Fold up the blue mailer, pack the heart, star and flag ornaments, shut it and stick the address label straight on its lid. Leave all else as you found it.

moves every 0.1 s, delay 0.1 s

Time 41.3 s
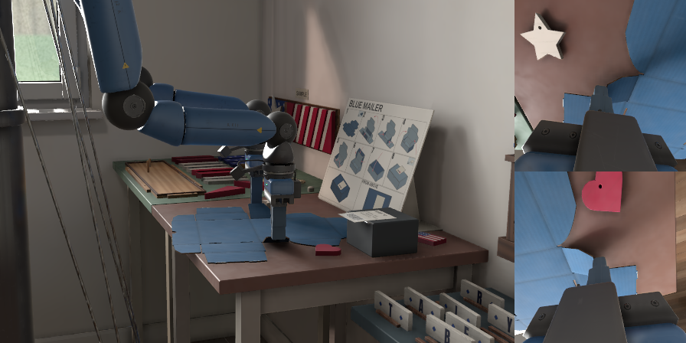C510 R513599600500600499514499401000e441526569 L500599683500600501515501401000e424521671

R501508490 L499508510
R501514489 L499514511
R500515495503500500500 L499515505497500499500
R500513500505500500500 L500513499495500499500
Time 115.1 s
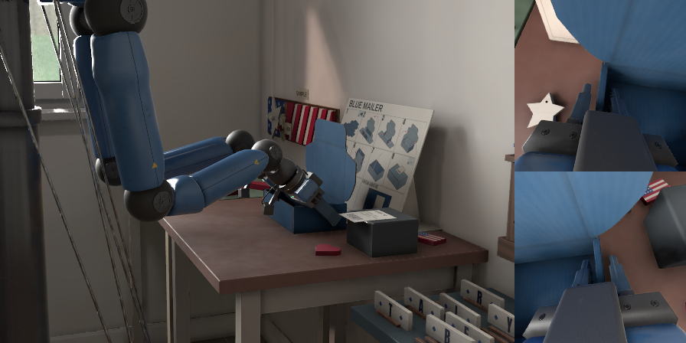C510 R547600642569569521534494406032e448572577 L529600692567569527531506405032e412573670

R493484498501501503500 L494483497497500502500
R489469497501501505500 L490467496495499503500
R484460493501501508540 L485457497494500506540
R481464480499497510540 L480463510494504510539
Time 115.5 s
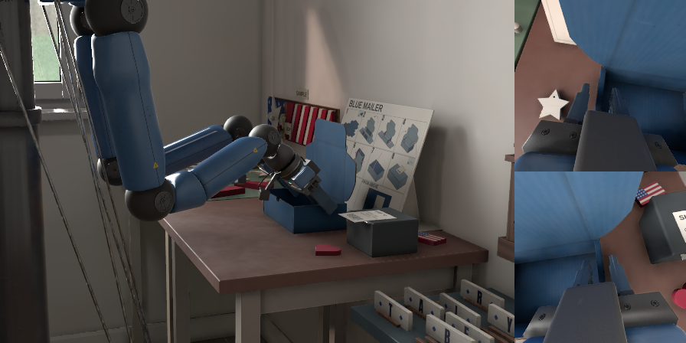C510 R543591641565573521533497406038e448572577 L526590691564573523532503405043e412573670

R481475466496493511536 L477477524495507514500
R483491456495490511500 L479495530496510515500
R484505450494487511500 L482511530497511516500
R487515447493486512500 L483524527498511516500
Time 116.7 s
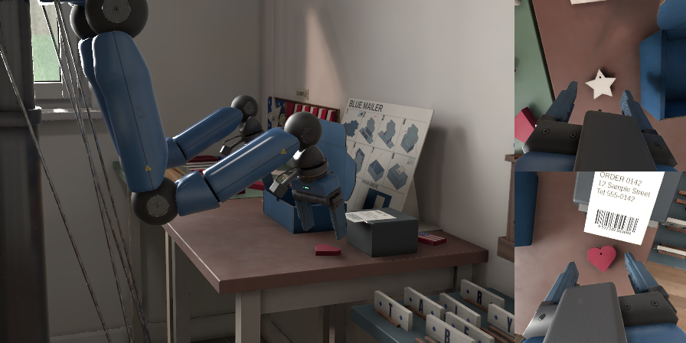C510 R537595597523595522568501427082e453572570 L510595710531595501504500400076e425570679

hold
hold
hold
R500500500 L499499499
hold
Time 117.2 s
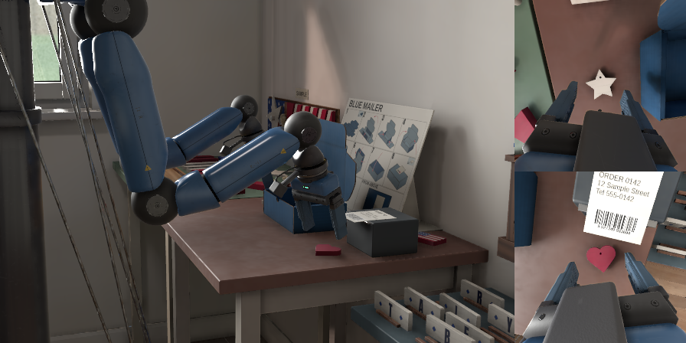C510 R538595597523595521568500427082e453572570 L510595710531595502504500400076e425570679

hold
hold
R505513503499501500500
R509524505499502500500
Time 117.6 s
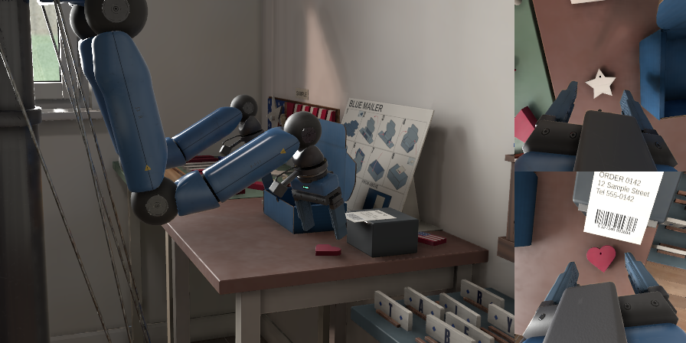C510 R538596597523595521568500427082e453572570 L510595710531595502504500400076e424570679

R508522505500502500500
R505514504500501500460
R502508502500500500460
R500504500500500500460
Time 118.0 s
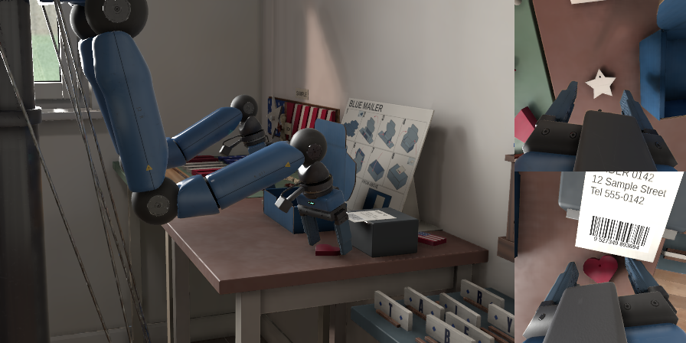C510 R541604599523595520566500425081e453572570 L510595710531595502504500400076e424570679

R500502500500500500460
R500500500500500500460
R500500500500500500490
R500500500500500500490
R500500500500500500490
hold
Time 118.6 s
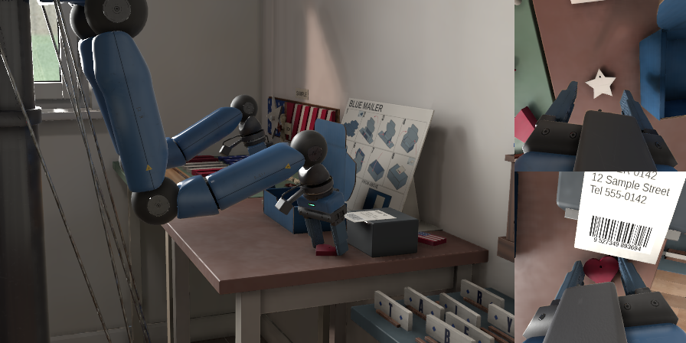C510 R541605599523595520566500425059e453572570 L510595710531595502504500400076e424570679

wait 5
R499500500
hold
hold
hold
R498491498
R495481499500501500500
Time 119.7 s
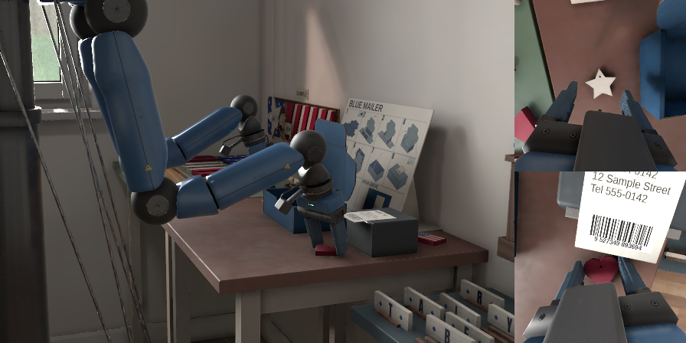C510 R541605599523595520566500425059e453572570 L510595710531595502504500400076e424570679

R490471509500503500500
R487465522500505500500
R489470537500506500500
R493479548500507500500
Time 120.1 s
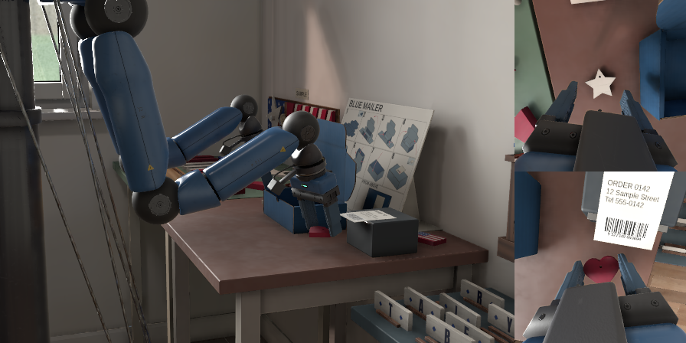C510 R537594603524595519563499422059e453572572 L510595710531595502504500400076e424570679

R497484553500508500500
R499486554501509500500
R500489555501508500500
R501491555501508500500
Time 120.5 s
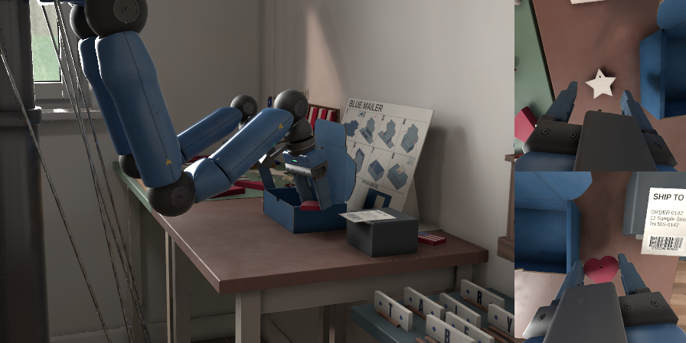C510 R535586625527595516553499415059e460570581 L510595710531595502504500400076e424570679

R504494555500508500500
R506498554500508500500
R508503554501508500500
R509510551501508500500
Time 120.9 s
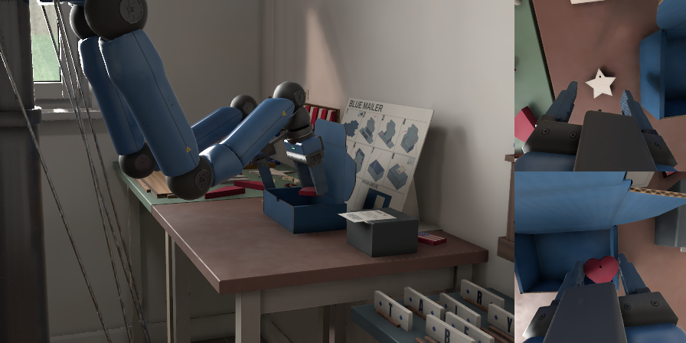C510 R536583649528595512542499409059e467564595 L510595710531595502504500400076e424570679

R507524539501506500500
R505538524501504500500
R503541511
R501535502
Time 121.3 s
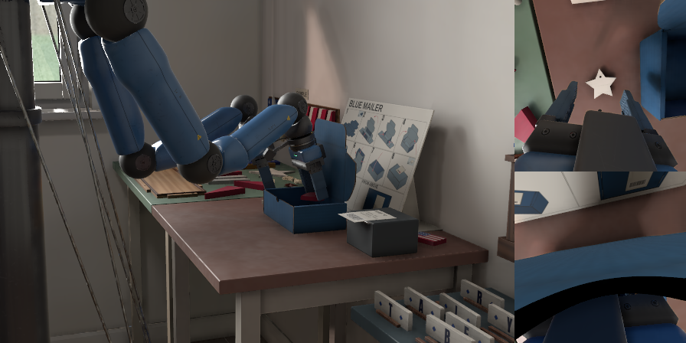C510 R539593667529595509533499405059e471558604 L510595710531595502504500400076e424570679

R500524498
R500513498500500500510
R500505499
hold
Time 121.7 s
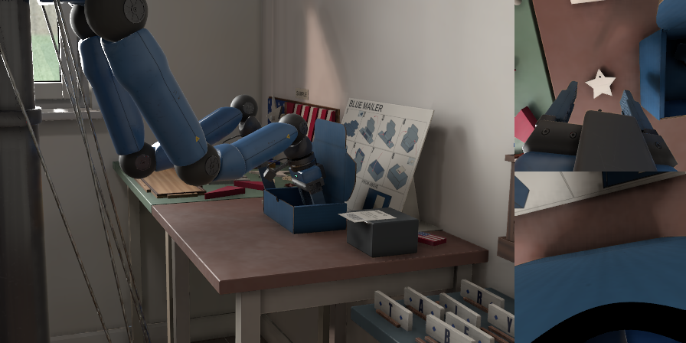C510 R539604668529595510532500405059e470559603 L510595710531595502504500400076e424570679

hold
hold
hold
hold
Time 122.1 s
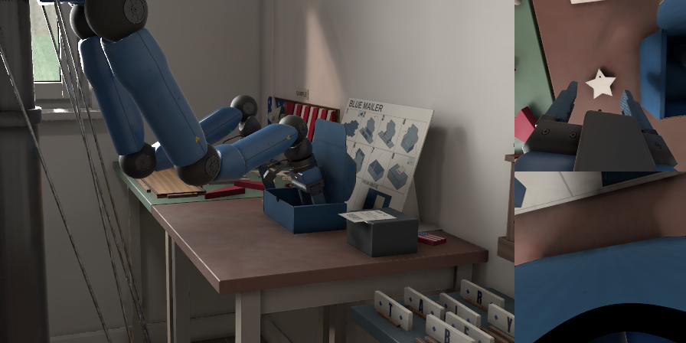C510 R539605668529595510532500405069e469560603 L510595710531595502504500400076e424570679

hold
R500488500 L501500501
R500475500 L503501501500500501500
R500460500 L502501501
R500453496502499500525
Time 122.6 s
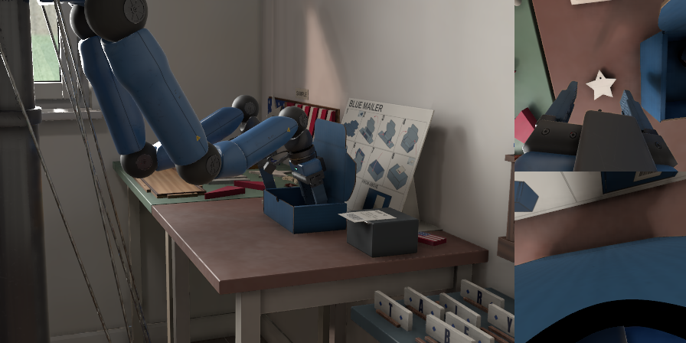C510 R539597667529595510532500405069e470559604 L511595711531595501504500400076e425570679

R502457485508498499500
R503469473514497499500
R505479464518496499500
R508484460518496499500
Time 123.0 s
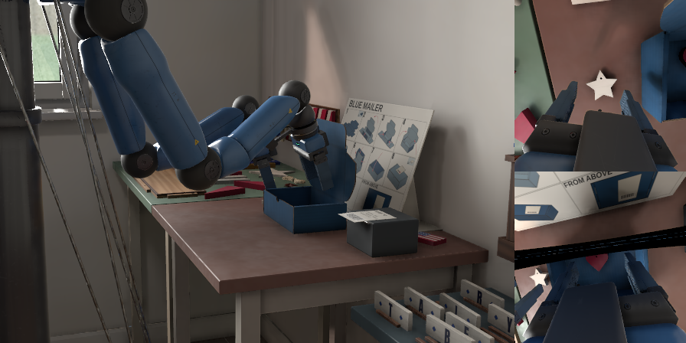C510 R540581660529592525536514408087e470561599 L511596711531595501504500400076e425570679

R513484457516495499500
R518481456512495499500 L500500500
R522480456508495499500
R525479457504496498500
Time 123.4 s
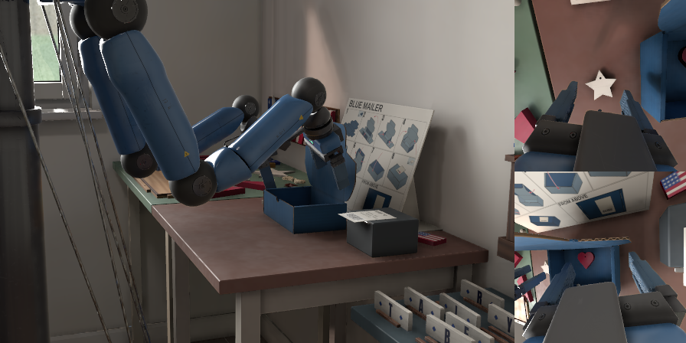C510 R547573641528584547543532416094e469566584 L511596711531595501504500400076e425570679

R528479458501496498500
R531481459499496498500
R536490462497495499500
R541500468494495499500
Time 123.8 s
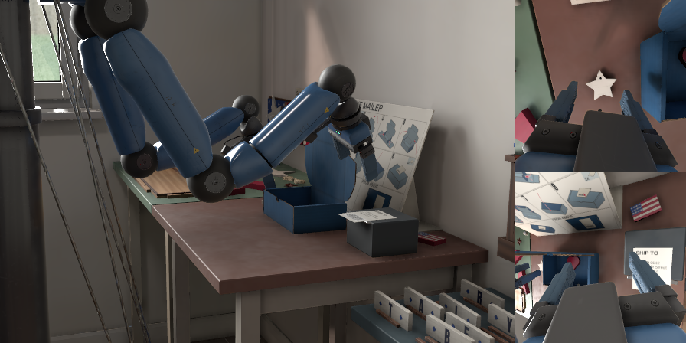C510 R560564622527582550549532419094e479563578 L511596711531595501504500400076e425570679

R543516481490495499500
R541530493488496498500
R538538502487496498500
R535542508486496499500
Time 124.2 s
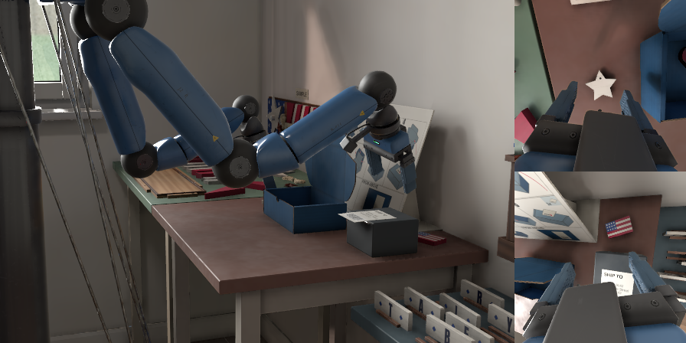C510 R578573615525588540556520420094e491555577 L511596711530595502504500400076e425570679

R534543510486497499500
R533541510487497499500
R526534509489498498500
R518524506492499498500
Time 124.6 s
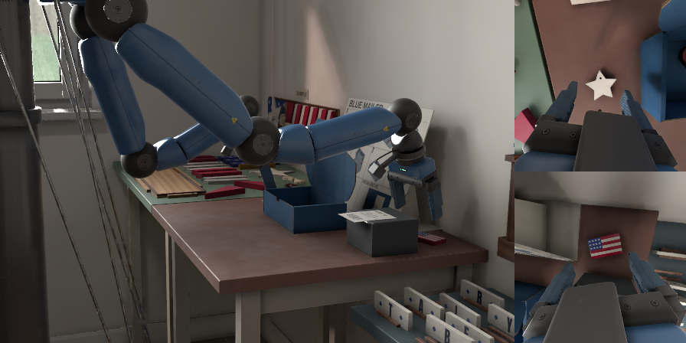C510 R593591619523594523561505421094e501545584 L511596711530595502504500400076e425570679

R508512504496499499500
R502503502
hold
hold
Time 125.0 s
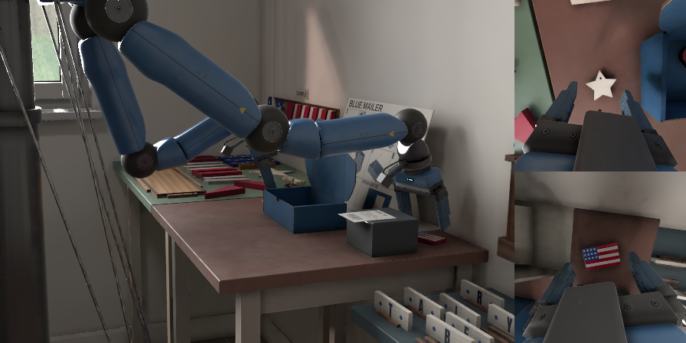C510 R596596620524595519562500421094e505539587 L511596711530595502504500400076e425570679

L503512500500499500504
L506523501499498499500
L506521501499498499500
L504513500500499500460
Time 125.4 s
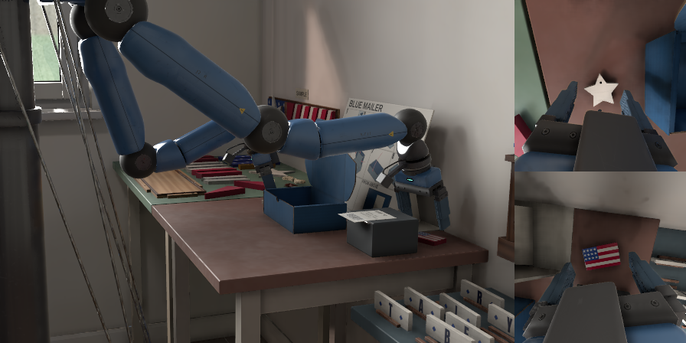C510 R596596620524595519561500421094e505539587 L513602711531595501506499400076e425570679

L502508500501500500460
L501504500500500500460
L501501500500500500460
L501500500500500500460
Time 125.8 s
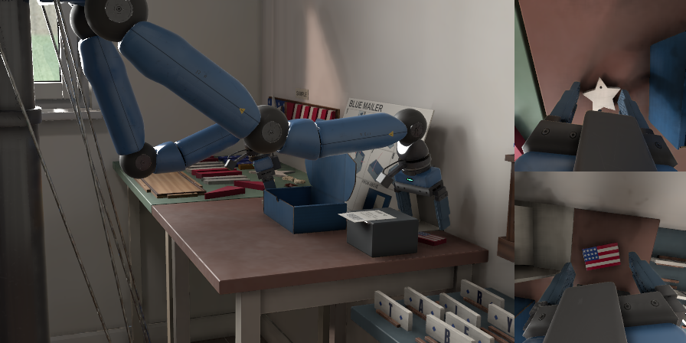C510 R596596620524595519561500421094e505539587 L514605711531595501506499400060e425570679

L500500500500500500490
L499500500500500500490
L499500500500500500490
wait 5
L496485499
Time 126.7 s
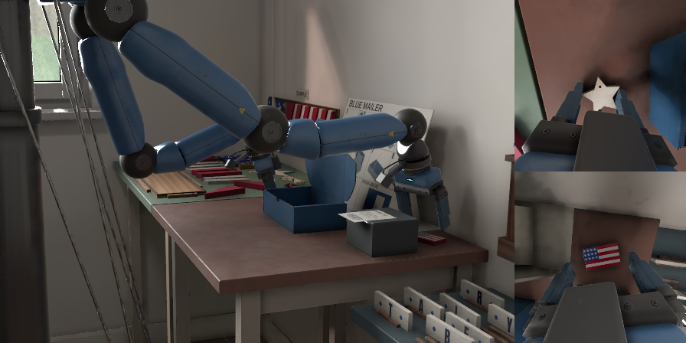C510 R596596620524595519561500421094e505539587 L514605711531595502506500400057e425570679

L494469496
L500461486
L510460474
L518465465
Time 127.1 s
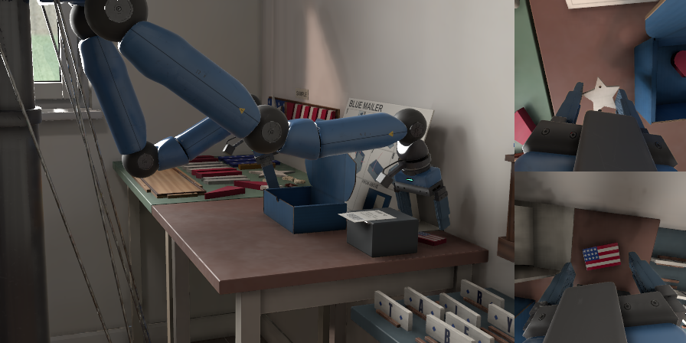C510 R596596620524595519561500421094e505539587 L513592707531595502507500400057e426570679

L523473459500500500500
L523486454
L523496450
L520502449
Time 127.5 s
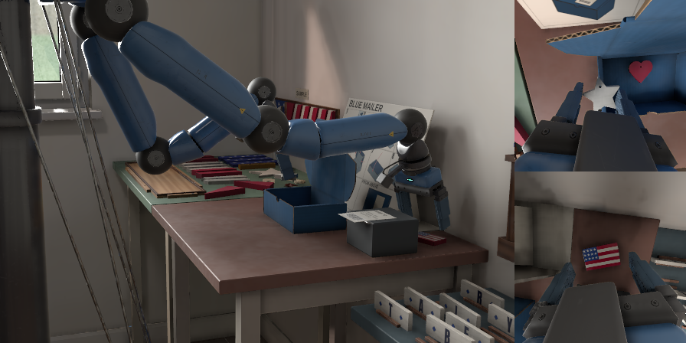C510 R596596620524595519561500421094e505539587 L523583688531595502507500400057e436567676

L516504448
L510505446
L506506447
L502515453
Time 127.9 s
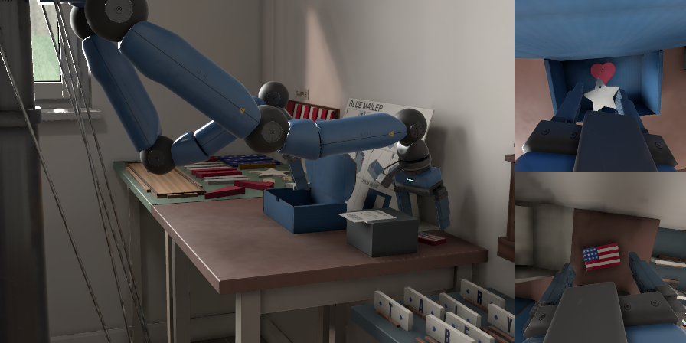C510 R596596620524595519561500421094e505539587 L529585665531595502507500400057e440565668

L500526462
L499536478
L499539494
L499530501
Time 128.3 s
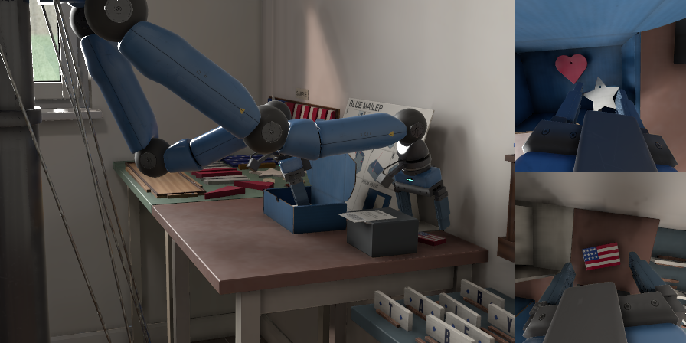C510 R596596620524595519561500421094e505539587 L530597651531595502507500400057e438566663

L500517501500500500510
L500507500500500500500
hold
hold
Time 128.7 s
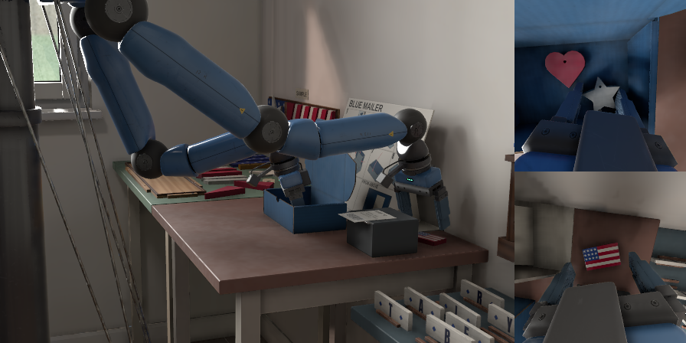C510 R596596620524595519561500421094e505539587 L530604651531595502507500400057e435567663

hold
hold
hold
hold
R502505501 L500491500
